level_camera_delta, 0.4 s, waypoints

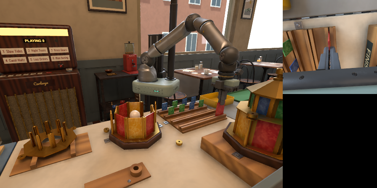R 390 276 677, 0 100 0, 43 0 -90, 2. Base. Camera 362, -1 32 95, 100 2 0

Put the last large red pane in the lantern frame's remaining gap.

R486443498500502500498 B500500500
